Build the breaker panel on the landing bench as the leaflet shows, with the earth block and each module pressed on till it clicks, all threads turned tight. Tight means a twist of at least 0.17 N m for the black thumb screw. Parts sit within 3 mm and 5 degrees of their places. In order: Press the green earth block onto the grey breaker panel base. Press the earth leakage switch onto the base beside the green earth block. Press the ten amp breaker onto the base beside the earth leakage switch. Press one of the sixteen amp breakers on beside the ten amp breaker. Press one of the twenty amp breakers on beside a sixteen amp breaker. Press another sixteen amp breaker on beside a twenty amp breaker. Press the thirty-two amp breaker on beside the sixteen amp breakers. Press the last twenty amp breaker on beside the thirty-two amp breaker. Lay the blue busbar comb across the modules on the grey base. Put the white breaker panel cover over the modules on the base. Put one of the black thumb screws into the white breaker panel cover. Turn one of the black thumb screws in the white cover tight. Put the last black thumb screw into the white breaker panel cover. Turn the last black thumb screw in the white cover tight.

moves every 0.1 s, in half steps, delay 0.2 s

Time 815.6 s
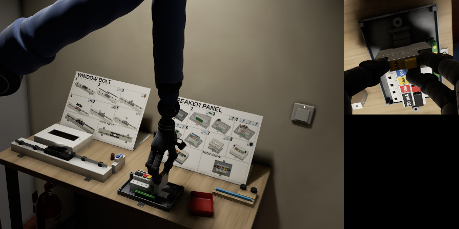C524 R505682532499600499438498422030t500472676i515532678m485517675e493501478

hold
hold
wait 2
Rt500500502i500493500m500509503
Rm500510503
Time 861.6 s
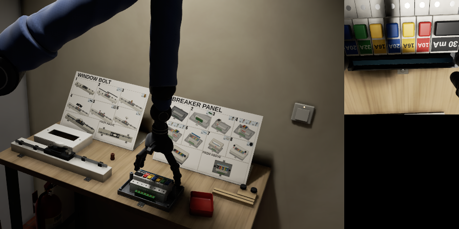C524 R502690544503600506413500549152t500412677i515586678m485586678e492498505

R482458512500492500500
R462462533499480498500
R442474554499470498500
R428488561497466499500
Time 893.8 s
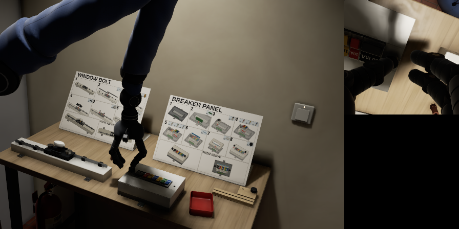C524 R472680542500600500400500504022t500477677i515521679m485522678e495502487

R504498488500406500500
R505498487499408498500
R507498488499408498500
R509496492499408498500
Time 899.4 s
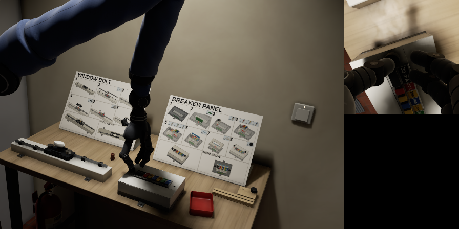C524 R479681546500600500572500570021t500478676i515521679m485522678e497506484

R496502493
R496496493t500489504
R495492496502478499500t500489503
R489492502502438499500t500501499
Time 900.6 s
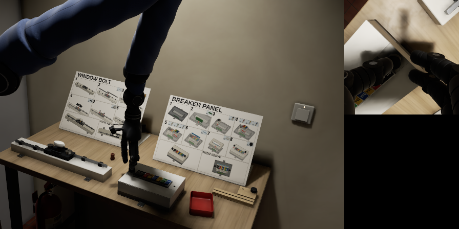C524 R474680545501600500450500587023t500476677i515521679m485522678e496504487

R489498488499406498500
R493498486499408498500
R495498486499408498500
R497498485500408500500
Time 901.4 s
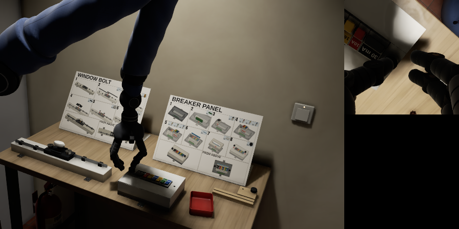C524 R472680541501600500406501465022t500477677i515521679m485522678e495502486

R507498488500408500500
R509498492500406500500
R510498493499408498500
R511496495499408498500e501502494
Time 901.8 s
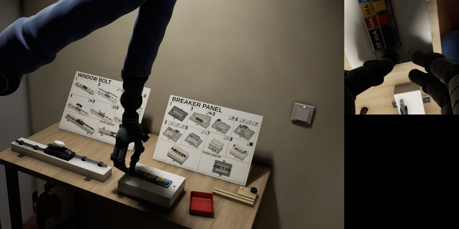C524 R474680538500600500450500413022t500477677i515521679m485522678e494500484

R512496497499406498500
R512498499500408500500
R511498502500408500500
R509498503502406499500
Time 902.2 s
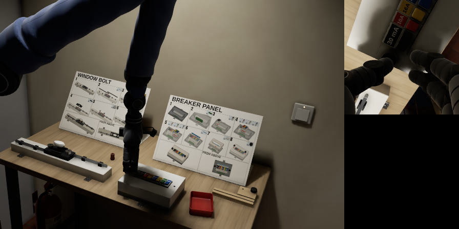C524 R476680538500600500509500400022t500477677i515521679m485522678e493500484

R509498506501404497500
R508498509499402498500
R505498511499404498500
R503498512500406500500
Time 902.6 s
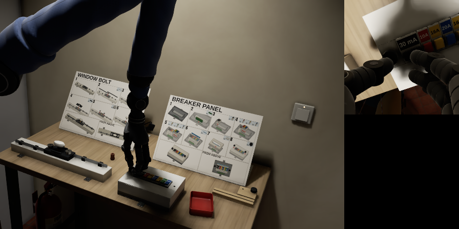C524 R479680539501600500572500431022t500477677i515521679m485522678e493499485

R502502511500404500500
R501504512502408499500
R498508508502442499500
R498510501499484498500
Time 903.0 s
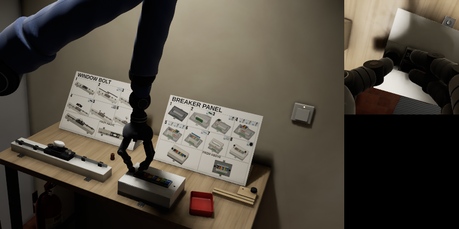C524 R480681542500600500600500504022t500477677i515521679m485522678e493499488

R500510493499532498500
R501508487502574499500t500498501
R499508484502596499500
R495508486499598498500
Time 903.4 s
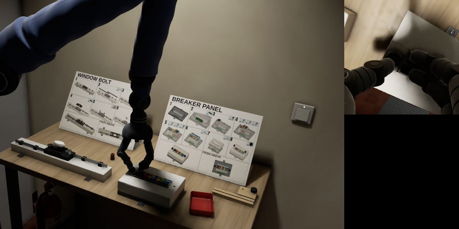C524 R480681542500600500600500495020t500479676i515521679m485522678e494500489

R494508487499598498500t500498502
R492508488499598498500
R490508490499598498500
R489508491497598499500
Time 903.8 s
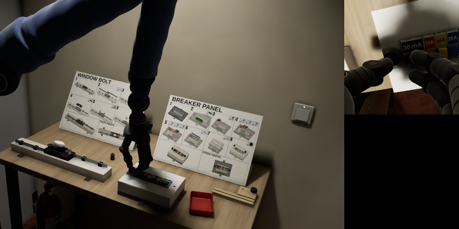C524 R479681539499600501572501431023t500476676i515521679m485522678e493500486

R488510493497598499500t500500501
R487510495497598499500
R488510496497596499500
R489510498496594501500t500501501
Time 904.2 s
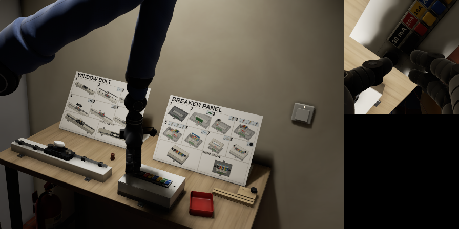C524 R475681538500600502500502400024t500475677i515521679m485522678e494501483

R488510501496596501500t500502501
R489510502496596501500t500502500e517524515
R489510502495594503500e518524512
R489510505496596505500t500501500
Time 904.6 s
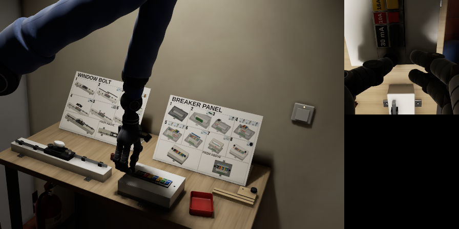C524 R473681539501600502444502417023t500476677i515521679m485522678e494501484

R490508507498596504500
R493508507498596504500
R494508509498596504500
R497508509498596504500
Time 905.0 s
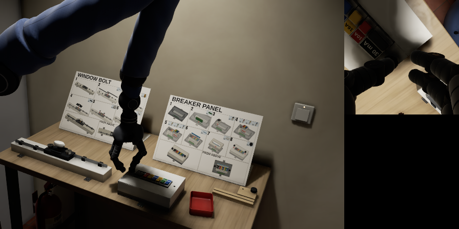C524 R472681541502600501404502473020t500479676i515521679m485522678e496504485

R500508510501596504500t500497502
R501508509501596504500
R503508508501598504500t500495502
R504508507502598503500
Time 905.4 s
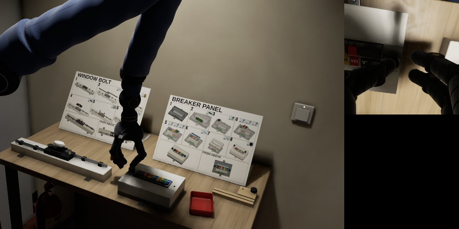C524 R473681544502600500413501549018t500481676i515521679m485522678e497506487

R506508506502598503500t500493503
R509508503502598503500t500492503
R510508500501598502500t500491504
R511508498503600501500t500490504
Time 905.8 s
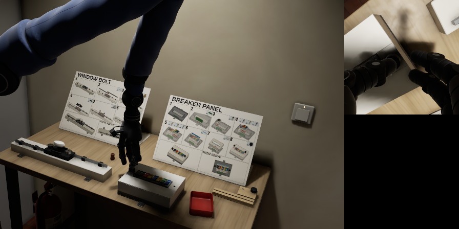C524 R474681546501600499458501591018t500481675i515521679m485522678e498506487

R511508498503604501500t500489504
R513508494503604501500t500488504
R512508489503602501500
R509508489503588501500t500488504
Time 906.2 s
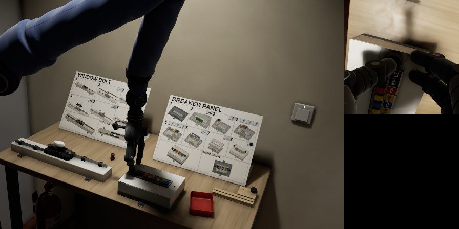C524 R477681546500600499530501595019t500480676i515521679m485522678e498507486

R503508493502548499500t500488504
R498508494502518499500t500488504
hold
Rt500488504
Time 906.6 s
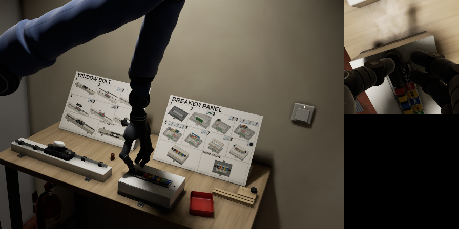C524 R479681545500600500571500570020t500479676i515521679m485522678e498507483

R497506495t500487504
R497498495
R493492497501486497500t500487503
R488494501501446497500t500496501
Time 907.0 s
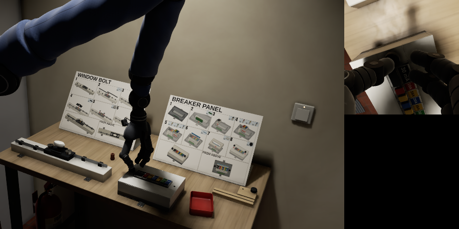C524 R479681545500600500572500569022t500477677i515521679m485522678e498507483

R486494505500414500500t500507498
R485496506500402500500t500510497
R483498504501400497500
R483498500501400497500
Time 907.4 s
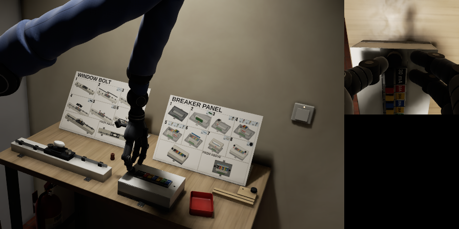C524 R477680546500600500534500594028t500471679i515521679m485522678e497506483

R485498496500402500500
R486498493500404500500t500501500
R486498490499404498500
R488498489499404498500
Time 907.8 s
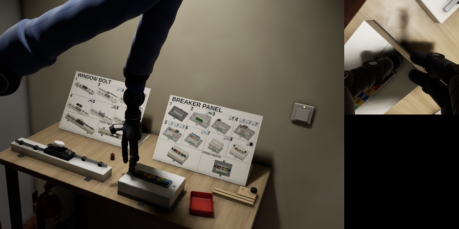C524 R474680546500600500462500592023t500476677i515521679m485522678e497505485

R489498488499404498500
R491498487500406500500
R494498487500408500500
R495498486502408499500e500502490
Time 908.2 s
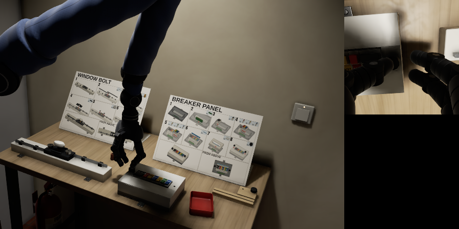C524 R472680544500600500410501544022t500477677i515521679m485522678e496504486

R497498485501408497500e500502490
R501496487499408498500
R503498486499408498500
R505498487500408500500
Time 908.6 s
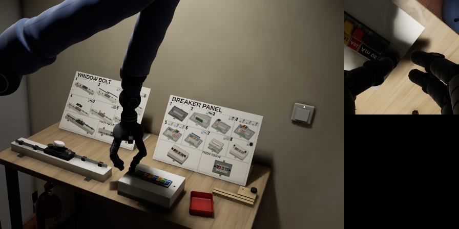C524 R472680541501600500403501477022t500477677i515521679m485522678e496503485

R507498488500406500500
R508496490499408498500
R509498492501408497500
R511498495502408499500
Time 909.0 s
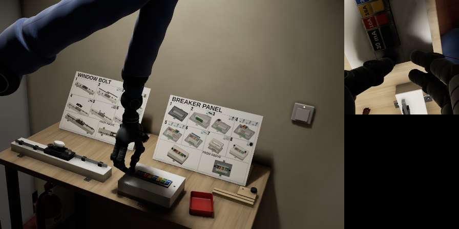C524 R474680538500600500447500415022t500477677i515521679m485522678e494501483

R512498497499408498500
R512496499499406498500
R511498502500406500500
R511498505500408500500
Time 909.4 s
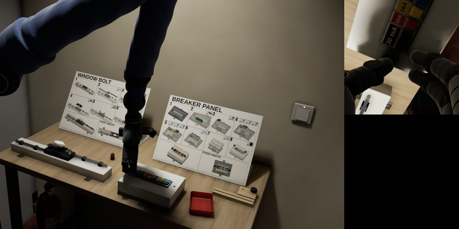C524 R476680538501600500505500400022t500477677i515521679m485522678e493501483

R509498506501404497500
R507496507501404497500
R507496510499402498500
R505498511500404500500
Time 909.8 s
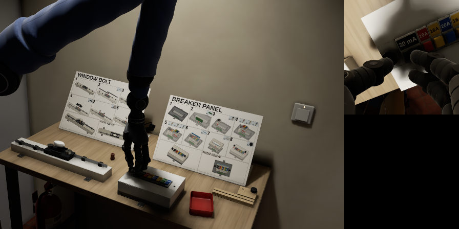C524 R479680539501600500575500434022t500477677i515521679m485522678e493499485

R503502512500404500500
R501506512499406498500
R498508508499432498500
R498510501
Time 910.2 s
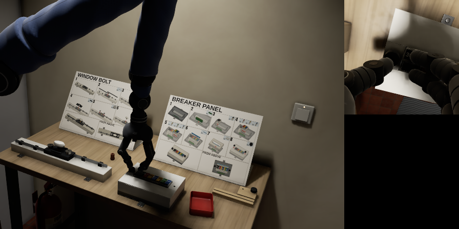C524 R480681542500600500600500500022t500477677i515521679m485522678e494500488

R498510494502522499500
R501510487502568499500
R500508486500592500500
R497508485500600500500t500497502e511516488
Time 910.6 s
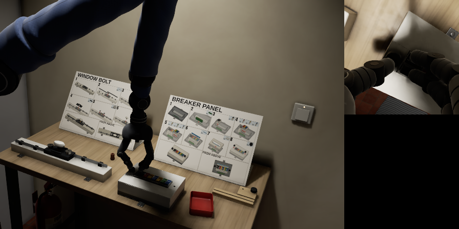C524 R480681542500600500600500499020t500479675i515521679m485522678e494500488

R493508486499600498500e510518490
R491508487499600498500
R489508488499600498500
R489508491496600498500
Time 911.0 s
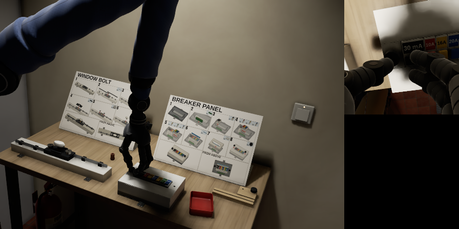C524 R478681539499600501569502427022t500477676i515521679m485522678e494501483

R488508493496598498500
R488510496497594499500
R488510496497596499500
R488508496496596501500t500500501
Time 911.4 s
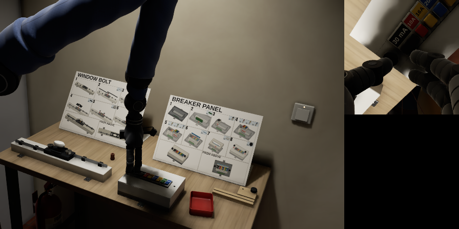C524 R476681538500600502513502401023t500476677i515521679m485522678e494501483

R489508498496596501500t500501501
R488510501497596502500
R488510503497596502500
R491510504497596502500t500501501
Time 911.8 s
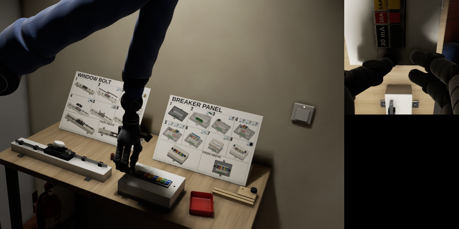C524 R474681539501600502447502416023t500476677i515521679m485522678e495502483

R492510506498596504500
R493508507498596504500
R494508509498596504500
R497508509499594506500t500497501
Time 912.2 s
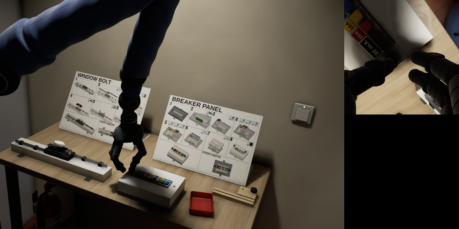C524 R472681541502600501405502470020t500479676i515521679m485522678e496504484

R498508508501594504500
R501508509501596504500t500495502e514524500
R503508508501596504500
R504508507501598504500t500494502
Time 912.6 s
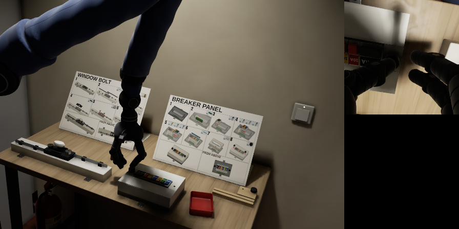C524 R472682544502600500407502537019t500480676i515521679m485522678e497505486

R506508506502600503500t500493503
R507508503501600502500t500492503
R510508500501600502500t500491503
R511508498504600502500
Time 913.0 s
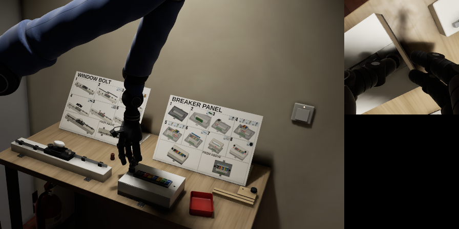C524 R475682546501600499463501593018t500481676i515521679m485522678e498508486

R511508495504602502500t500490503
R512508492503602501500t500489504
R510508490503602501500
R509508489503592501500t500488504
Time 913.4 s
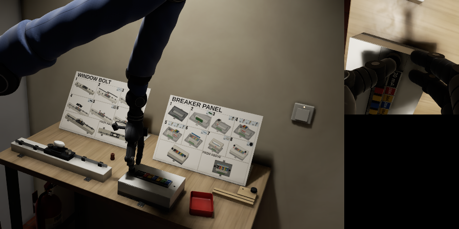C524 R477682546500600500536500593018t500481675i515521679m485522678e498508484

R506508491500556500500t500487504
R500508493500522500500t500487504
Rt500487504
Rt500487504
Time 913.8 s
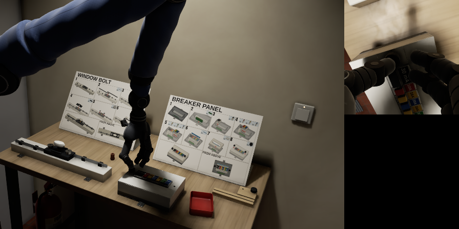C524 R479682545500600500572500570020t500479676i515521679m485522678e498508482

R497506495t500486504
R497498495
R496492493501492497500t500486504
R490492500501456497500t500496502
R486492505502420499500t500508498
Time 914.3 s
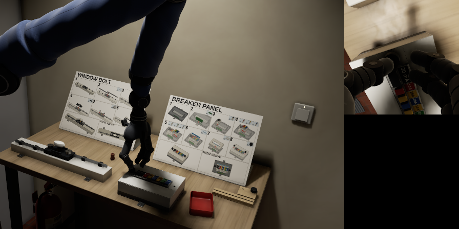C524 R479681545500600500571500570030t500469679i515521679m485522678e498507482

R485496506500402500500t500510497
R483498504499398498500
R484498501499400498500t500504499
R483498497500402500500
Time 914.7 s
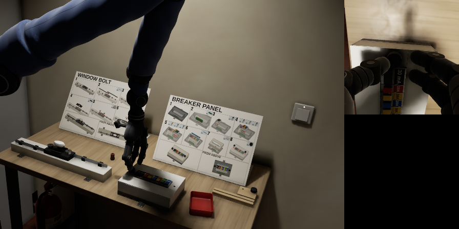C524 R477680546500600500529500596026t500473678i515521679m485522678e497507483

R484498494500404500500
R487498492502404499500
R489498491501404497500
R489498488499406498500
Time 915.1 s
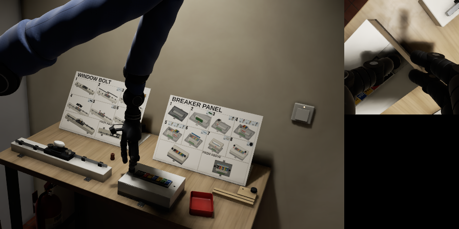C524 R474680546500600500456500590022t500477677i515521679m485522678e497506485

R490498485499408498500e501504494
R493498486500408500500
R495498486500408500500
R498498487499408498500
